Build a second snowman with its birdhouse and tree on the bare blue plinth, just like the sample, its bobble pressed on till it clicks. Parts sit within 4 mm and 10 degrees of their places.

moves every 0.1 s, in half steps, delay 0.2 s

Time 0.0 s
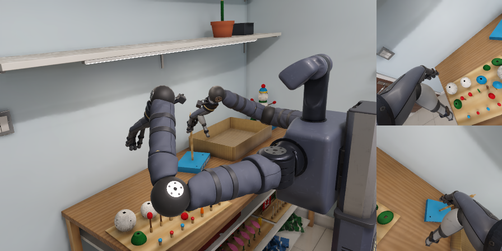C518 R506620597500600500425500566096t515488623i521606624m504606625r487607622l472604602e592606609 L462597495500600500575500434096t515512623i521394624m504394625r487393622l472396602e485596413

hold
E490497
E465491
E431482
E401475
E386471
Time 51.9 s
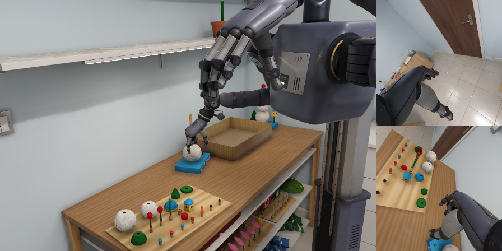C518 R502631574507598518410514458046t515505624i515588626m506544574r490540566l478539560e597577591 L520522366500600500595500533096t515512623i521394624m504394625r487393622l472396602e602521346

R446504409490478494500
R446504409488476495500
R446504411489476497500
R446504409491476496500e412528466
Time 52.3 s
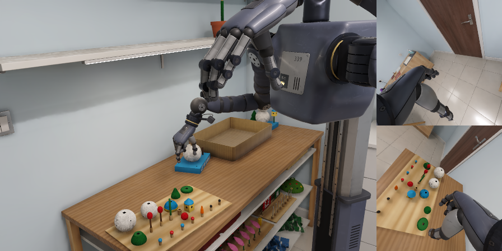C518 R490632554508599513420514442046t515505624i515588626m506544574r490540566l478539560e578583592 L520522366500600500595500532096t515512623i521394624m504394625r487393622l472396602e602521346

R446504409491476496500e411528456
R446506409490476494500e414526451
R446514411490476494500
R447520413489476497500
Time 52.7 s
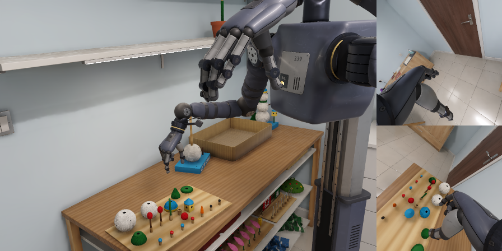C518 R479633534510599508432513428046t515505624i515588626m506544574r490540566l478539560e559588585 L520522366500600500595500532096t515512623i521394624m504394625r487393622l472396602e602520346

R452526424491480496500
R462526438493484498500
R473520456494488500500
R482514472496490499500
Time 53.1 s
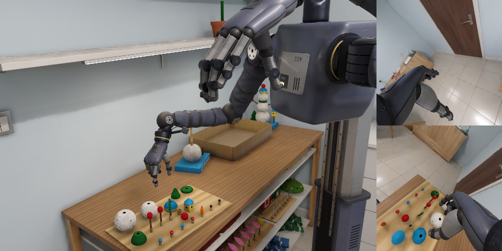C518 R468637516513599503446510416046t515505624i515588626m506544574r490540566l478539560e542592573 L520522366500600500595500533096t515512623i521394624m504394625r487393622l472396602e602521346

R490506486
hold
hold
hold
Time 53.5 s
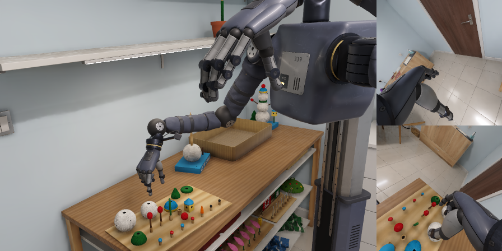C518 R463641509514599502453508412046t515505624i515588626m506544574r490540566l478539560e535593566 L520522366500600500595500532096t515512623i521394624m504394625r487393622l472396602e602521346

hold
L500504500
Re502510501 L500510500e500510500
Re501518502 L500516500e498518501
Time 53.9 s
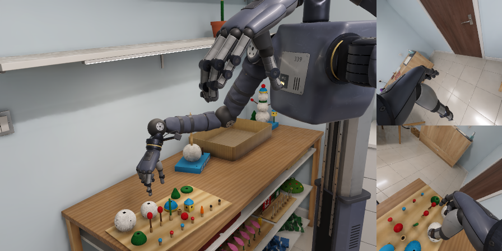C518 R463641509514599502453508412046t515505624i515588626m506544574r490540566l478539560e535593566 L520522366500600500595500532096t515512623i521394624m504394625r487393622l472396602e602521346

R502498499e497520505 L500520500e498524501
Re496520507 L500524500e500526500
Re495524505 L500530500e500530500
Re493528506 L500534500e500534500
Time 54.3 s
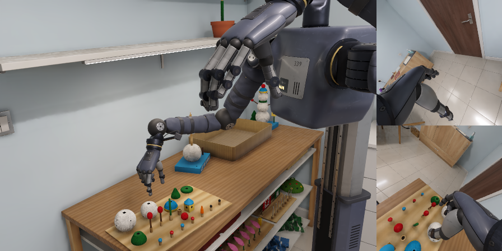C518 R463640509514599502452508412046t515505624i515588626m506544574r490540566l478539560e535596567 L520526366500600500595500533096t515512623i521394624m504394625r487393622l472396602e602524346

Re491530507 L500536500e500538500
Re491532507 L500540500e500540500
Re489532507 L500542500e500542500
Re489534505 L500544500e502542499
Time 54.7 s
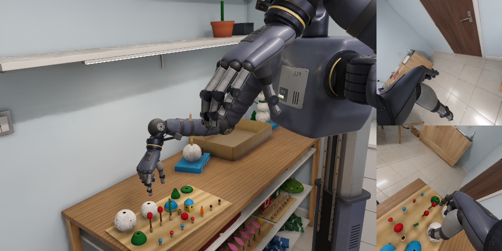C518 R463641509514599502452508412046t515505624i515588626m506544574r490540566l478539560e534601568 L520534366500600500595500533096t515512623i521394624m504394625r487393622l472396602e602531346

Re489534505 L500542500e502542499
Re489532505 L502542501e500542500
Re487530504 L502542501e500542500
Re487532504 L500542500e500540500
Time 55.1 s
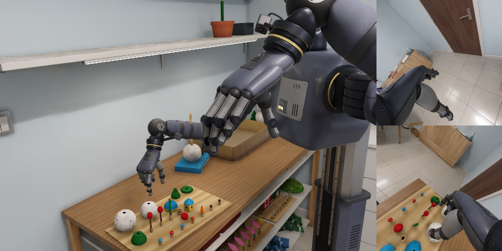C518 R463641509514599502452508412046t515505624i515588626m506544574r490540566l478539560e532609569 L520543366500600500595500532096t515512623i521394624m504394625r487393622l472396602e603540346

R500500500e487534504 L500540500e498540501
Re486534502 L500536500e496542499
Re488528501 L500532500e496536501
R501502502e490522501 L500528500e498530501
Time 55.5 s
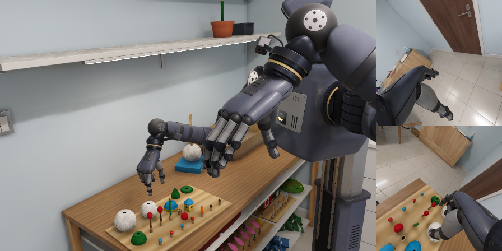C518 R463641509514599502452508412046t515505624i515588626m506544574r490540566l478539560e529616570 L520552366500600500595500533096t515512623i521394624m504394625r487393622l472396602e603549346

Re492518500 L500524500e500524500
Re494514500 L500520500e500520500
Re494510502 L500514500e500514500
L500510500e502510499
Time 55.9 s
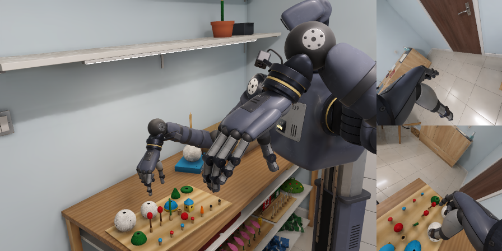C518 R463641509514599502452508412046t515505624i515588626m506544574r490540566l478539560e527621570 L520558366500600500595500532096t515512623i521394624m504394625r487393622l472396602e602556346

hold
hold
R499502498
R492512488498496499500
R485520477498492499500
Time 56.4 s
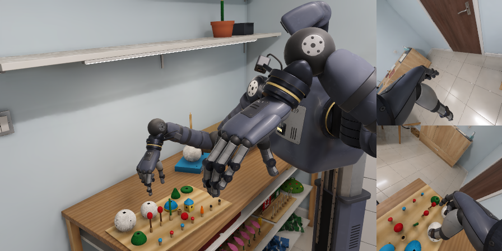C518 R463641509514599502452508412046t515505624i515588626m506544574r490540566l478539560e526622571 L520560366500600500595500532096t515512623i521394624m504394625r487393622l472396602e602558346

R476528465496488499500
R468536453495486497500 L500500500
R461548440493482496500
R457558433491478496500
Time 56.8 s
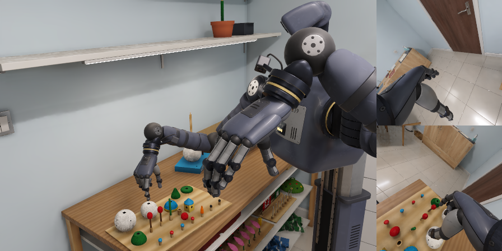C518 R460644504515599500457507410046t515505624i515588626m506544574r490540566l478539560e523623567 L520560366500600500595500533096t515512623i521394624m504394625r487393622l472396602e602558346

R454564430491476496500
R455564434491478496500
R467556449493484498500
R481546468496490501500
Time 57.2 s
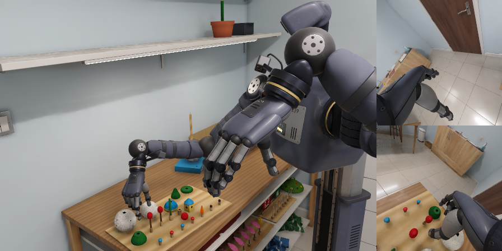C518 R451656490519598497472503404046t515505624i515588626m506544574r490540566l478539560e514621552 L520560366500600500595500533096t515512623i521394624m504394625r487393622l472396602e602558346

R492526486
hold
R501500502500500500500
hold
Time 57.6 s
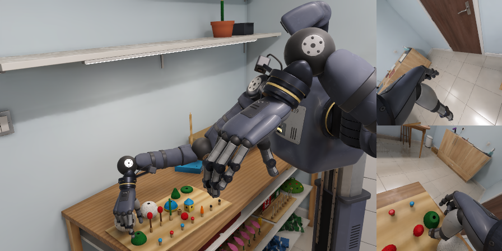C518 R446666482521598496481500402046t515505624i515588626m506544574r490540566l478539560e509619542 L520560366500600500595500533096t515512623i521394624m504394625r487393622l472396602e602558346

hold
hold
hold
R500522500
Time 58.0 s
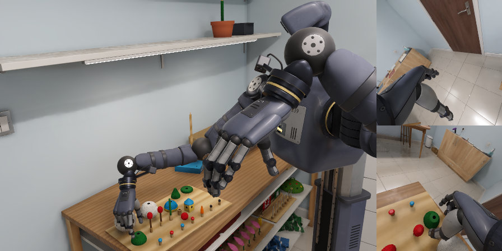C518 R446666483521598496481500402046t515505624i515588626m506544574r490540566l478539560e509618542 L520560366500600500595500532096t515512623i521394624m504394625r487393622l472396602e602558346

R502544499t500504500i500497500
R504552499t500511500i500489500
R502544499501500502500t500501500i500499500
R502526499t501510499i501492499m500500499r500500499l501500499
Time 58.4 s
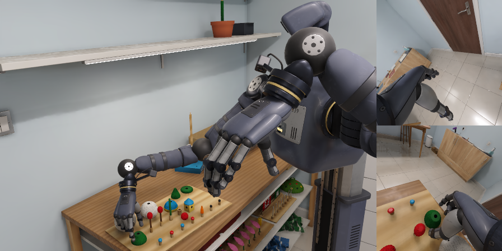C518 R447670483521598496481500402045t515506624i515587626m506544574r490540566l478539560e510619540 L520560366500600500595500533096t515512623i521394624m504394625r487393622l472396602e602558346

Rt500501500i500496500m499500500r499500500l501500500
Rt500503500m500500501
Rt500503500i500497500m500500501
Rt501512499i501488498m500500497r500500498l500500498
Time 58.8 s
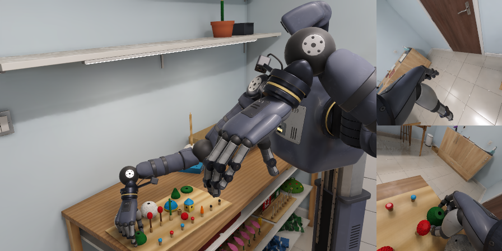C518 R447676482520598496481500402033t515513624i515579625m506544574r490540566l479539559e510620539 L520560366500600500595500532096t515512623i521394624m504394625r487393622l472396602e602558346

Rt501520497i502481496r501500497
Rt501519497i502484497m500500497l501500497
Rt500512499i500491499m500500497r500500497l501501497
Rt500509499i500492499m500500497r500500497
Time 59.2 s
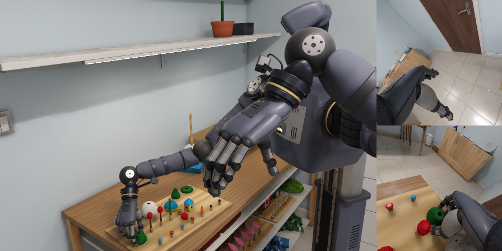C518 R447676482520598496481500402031t515514624i516576625m506544572r490540564l479539558e510620539 L520560366500600500595500532096t515512623i521394624m504394625r487393622l472396602e602558346

Ri500493499m500500497r500500497l500500498
R500496500t500505500i501496500m501500497r500500497l500500498
R501468502r500501498l500501498
R501432502t500506500i501495500l500501499
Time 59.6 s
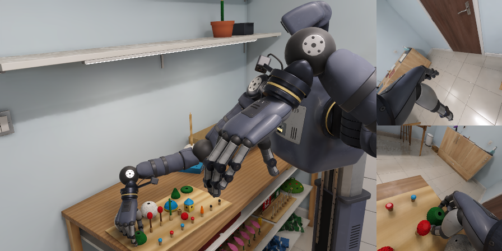C518 R447676482520598496481500402031t515514624i515577625m506544568r490540560l479540555e510620539 L520560366500600500595500533096t515512623i521394624m504394625r487393622l472396602e602558346

R501406504t500507499i500493499r499501500
R503396512499502498500
R504404536499508498500r500501500
R505420563500516500500
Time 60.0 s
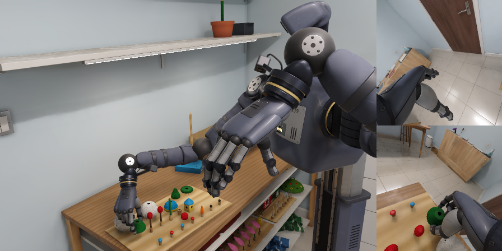C518 R447661483520598496480500402031t515514624i515577625m507544566r490541559l479541553e510619543 L520560366500600500595500532096t515512623i521394624m504394625r487393622l472396602e602558346

R510448589499522498500
R512470605499524498500i501494500
R510482611499526498500t500506500
R509484609499526498500
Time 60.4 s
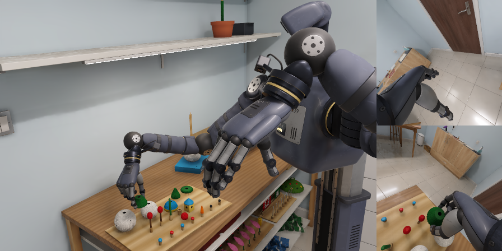C518 R449646498519598493468500405031t515514624i515577625m507544566r490542559l479541553e512618555 L520560366500600500595500532096t515512623i521394624m504394625r487393622l472396602e602558346

R511486609500524500500i500495499m499500501l500500501
R513486608500522500500t500505499i500496499r500500501
R514488610500522500500t500504500i500497500m500500502r500499502l500499502e547496558
R514490610499522498500t500505500i500496500m500500502
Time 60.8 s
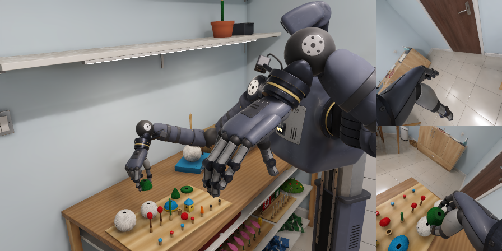C518 R451643521517598489451499413032t515514624i515577626m506544567r490542559l478541554e522619571 L520560366500600500595500532096t515512623i521394624m504394625r487393622l472396602e602558346

R516490610501522498500t501508499i501493499m500500501l501500500
R515490608502520499500m500500499r500501499
R515490608500520500500t501506499i501494499
R516490610500520500500t500505500l500500499
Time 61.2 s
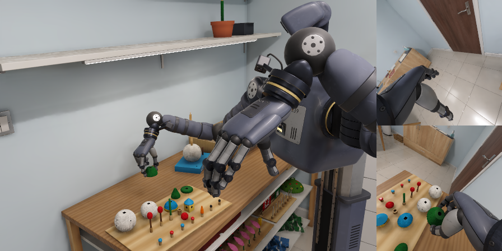C518 R454640545516598487437499422031t515514624i515577626m506544569r490541561l479540555e532617584 L520560366500600500595500532096t515512623i521394624m504394625r487393622l472396602e602558346

R516490610502520499500t500507500i500493500
R514490610501522498500t500508499i500493499m500501499r499500499
R515490608499522498500m500501498r499500498l500501499
R515490608500520500500t500506499i501494499
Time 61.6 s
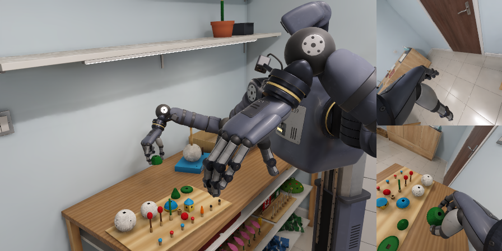C518 R457638569513598484426499433031t515514624i515577626m506544567r490542560l479540554e541614593 L520560366500600500595500532096t515512623i521394624m504394625r487393622l472396602e602558346

R515490608502520499500r500500499
R516490610502520499500t500506500m500500501r500500501l501499501
R516490610502520499500t500507500
R515492608502520499500t500508499i500493499l501500500
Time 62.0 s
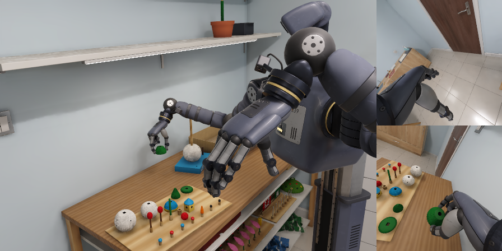C518 R460636592511598482416499446032t515514624i515577625m506545566r490542558l478541553e547610598 L520560366500600500595500532096t515512623i521394624m504394625r487393622l472396602e602558346

R517492607502522499500t501508499m500500499r500500499l500501499
R524496608500522500500
R531504605500522500500t501507500
R540512601501522498500
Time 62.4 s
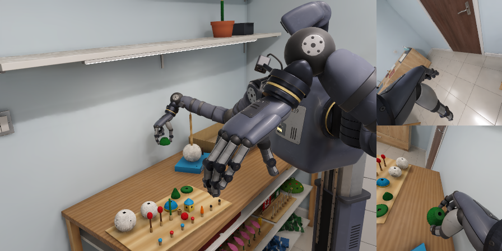C518 R464634616508598480408499460032t515514624i515577625m506545566r490542559l478541553e549605602 L520560366500600500595500532096t515512623i521394624m504394625r487393622l472396602e602558346

R549520596501524498500i501494500
R558526590502524499500
R566536579502522499500t500506499m500500501
R572544571502522499500t500505499i501494499r500500501l501499501
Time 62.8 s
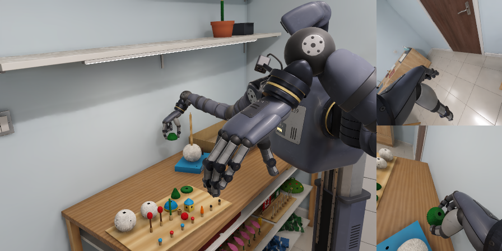C518 R473637637505598479403499476032t515514625i515577625m506545565r490542558l478541553e551602605 L520560366500600500595500532096t515512623i521394624m504394625r487393622l472396602e602558346

R576550566502522499500t500504499i500495499m500499502
R579552561502522499500t500504500i500496500r500500502l501499502
R579550559502520499500t500507500i500495500
R577550553501520498500t501508499i501493499r500500499l500501500
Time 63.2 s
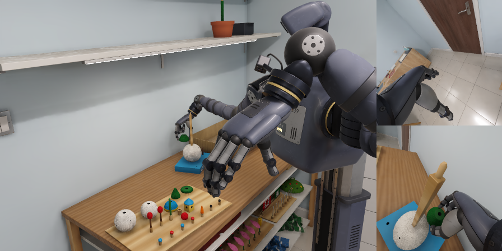C518 R489646652501598479400499492032t515513624i515577625m506544567r490542559l479540554e558603605 L520560366500600500595500532096t515512623i521394624m504394625r487393622l472396602e602558346

R564540536501514498500t501507499m500501499
R550530515500508500500t500505499i500495499r500500499l500500499
R528516503500504500500t500505500
Rt500507500m500500501r500500501
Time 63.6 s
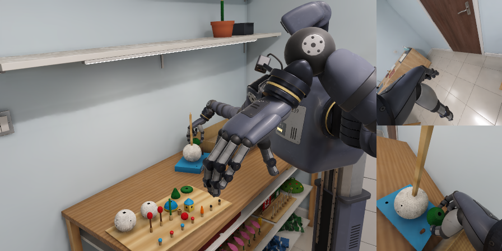C518 R503655662498598479400499505032t515514624i515577625m506544567r490542559l478541554e564604605 L520560366500600500595500532096t515512623i521394624m504394625r487393622l472396602e602558346

Rt500508500i501494500m500499500
Rr500500499
Rt500507499i501493499m500500499
Rt501505499i501494499
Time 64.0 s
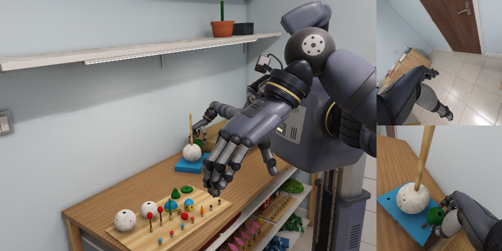C518 R506657662498598479400499506031t515515625i515577626m506544567r490541560l478540554e566606604 L520560366500600500595500533096t515512623i521394624m504394625r487393622l472396602e602558346

Rt500504499i500495499r500500501
Rm500500501l500500501
Rt501507500i501494500
Rt501509499i501493499r500500499l501500500
R504500499i501492499m500500499r500501498l501501499
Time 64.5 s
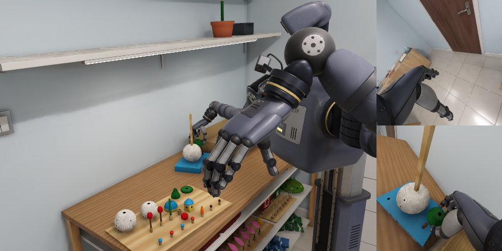C518 R506657662498598479400500506032t514514624i515577625m506544567r490541560l478540554e566606604 L520560366500600500595500532096t515512623i521394624m504394625r487393622l472396602e602558346

R517500487502500499500t500507499i500493499m500500498l500501498
R532500474501500498500
R531506477501500498500t501506500
R517512487i501494500l501500501
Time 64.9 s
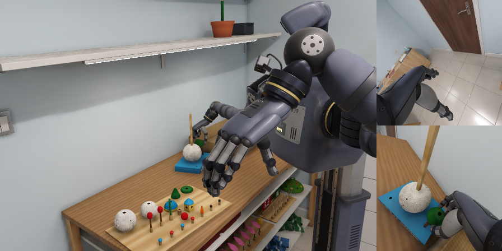C518 R508657660499598480400500506031t515514624i515577625m506544566r490542558l478541553e569607603 L520560366500600500595500532096t515512623i521394624m504394625r487393622l472396602e602558346

R507520494m500500501r500500501
R500520500
R500514500t500505499i500495499r500499501l500499501
R500504500i500496499m500500502r500499501
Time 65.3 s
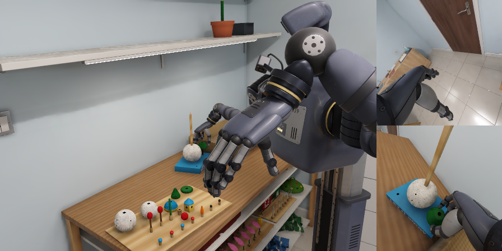C518 R512660657500598480400501506032t515514624i515577626m506544566r490542559l479541553e574611600 L520560366500600500595500532096t515512623i521394624m504394625r487393622l472396602e602558346

Rt500503500i500497500r500499502l500499502
Rt500505500i500496500m500500502
R500504500t500508500i501492499l501500500
R499528502m500500499r499501498l500501498
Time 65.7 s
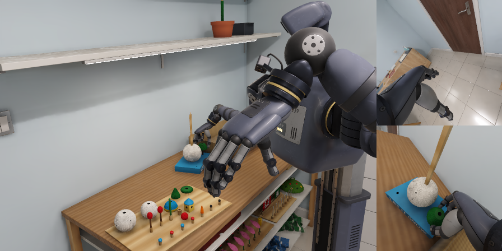C518 R512661657500598480400501506032t515514624i515577626m506544568r490541560l479540555e573611600 L520560366500600500595500532096t515512623i521394624m504394625r487393622l472396602e602558346

R499550502t500507499i500494499m500500498
R499546502t500506499i500495499r500500499
R501530502t500504500i500497500m501500500l501500500
R500516500t500501500i500499500m500500501l500500501
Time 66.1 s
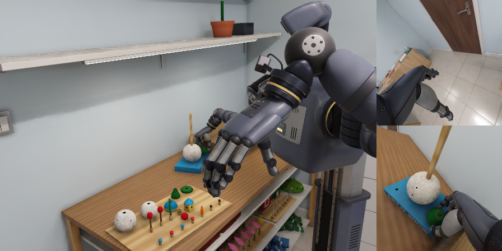C518 R511668658500598480400501506031t515514624i515576625m506544567r490542559l478541554e571612600 L520560366500600500595500532096t515512623i521394624m504394625r487393622l472396602e602558346

R500506500t500499500i500501500
Rt500498500i501502500
Rt500497500i501503500
Rt500496500i500504500
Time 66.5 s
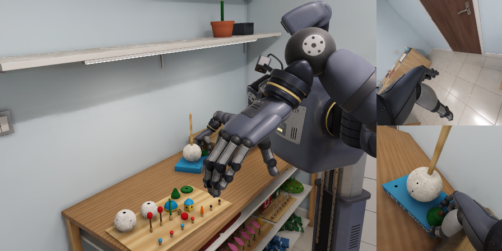C518 R511671658500598480400501506034t515512624i515578625m506544568r490541559l478541554e569612600 L520560366500600500595500532096t515512623i521394624m504394625r487393622l472396602e602558346

Rt500495500i500509500m500500503r500500502l501499502
Rt500498500i499510500m500500505r500500503l501498503
Ri499508500m500500505r500500503
Ri499505500l500499502
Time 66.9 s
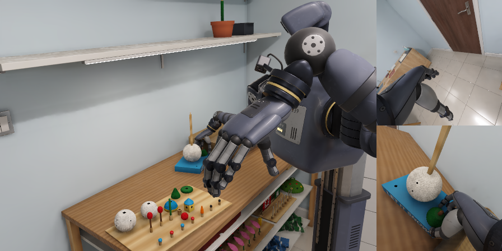C518 R511671658499598480400501506041t515507624i515584625m506544570r490541561l478540556e570612600 L520560366500600500595500533096t515512623i521394624m504394625r487393622l472396602e602558346

Rm500500502r500500502l500500502
R500496500i500501500r500500502
R501474504i500499500r500500502
R502448506t500504500i500498500r500499502
R504430499499502498500i500496500
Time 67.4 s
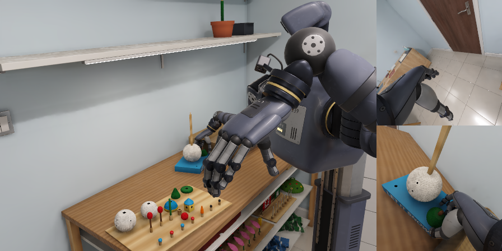C518 R511671658499598480400501506044t515508624i514590625m506544574r490541564l478539559e570612600 L520560366500600500595500533096t515512623i521394624m504394625r487393622l472396602e602558346

R511426487498504494500t500504500i500496500
R519422470497506490500i500496500
R526416458497508488500i500496500
R530414450496508487500t501502500i501496500
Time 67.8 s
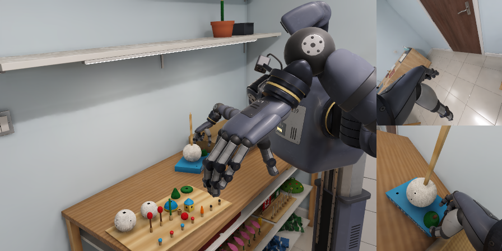C518 R513657657501598480400503507039t515511624i515586625m506544574r490540566l478539559e575611600 L520560366500600500595500532096t515512623i521394624m504394625r487393622l472396602e602558346

R529414448494508487500t501511499i501489499m500500497r500500498l501500499
R525422441494510485500t500502500i500497500m500499500r499500500l501500500
R520438430496512485500t500497500i500502500m500500501r500500501l500500501e538494494
R506474417496514485500r500500501
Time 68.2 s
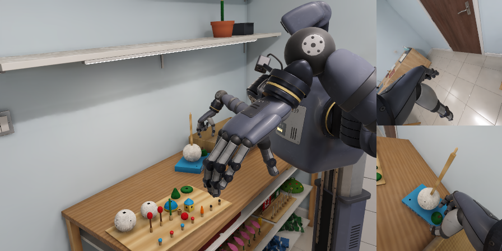C518 R519639647509597478402512513031t515516624i515579625m506544573r490540566l479539559e586611599 L520560366500600500595500533096t515512623i521394624m504394625r487393622l472396602e602558346

R493508407496516487500
R479526402497516490500i500501500
R471530404498516494500t500499500
R466524406499516498500
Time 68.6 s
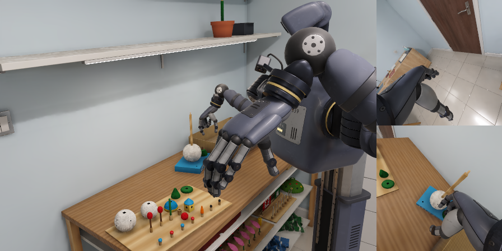C518 R521632630517595475405523523034t515513624i515581625m506544574r490540566l478539560e593613595 L520560366500600500595500533096t515512623i521394624m504394625r487393622l472396602e602558346

R459514405499516502500
R455504406499516504500
R454496409498516507500
R453488411497518511500
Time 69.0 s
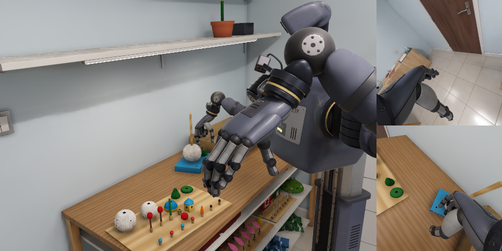C518 R514637609515595473409525535035t515512624i515581625m506544574r490540566l478539560e594620587 L520560366500600500595500533096t515512623i521394624m504394625r487393622l472396602e602558346

R453484411496518516500
R451488412497516518500
R449500414495516518500
R450524423493518519500
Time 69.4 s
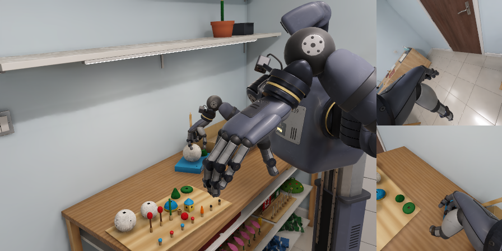C518 R503635590504595470413518546035t515512624i515581625m506544574r490540566l478539560e590626581 L520560366500600500595500532096t515512623i521394624m504394625r487393622l472396602e602558346

R452548430491518519500
R456566438493516519500e518528429
R457574443493514519500e534508457
R460580447493514519500e537494484
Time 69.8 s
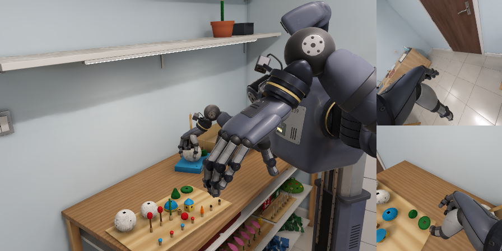C518 R492640573487593466418509556035t515512624i515581625m506544574r490540566l478539560e587634569 L520560366500600500595500533096t515512623i521394624m504394625r487393622l472396602e602558346

R464578452493512519500e529494492
R473568464494510514500e520496497
R483554476496506509500e510496499
R493532489e504498501
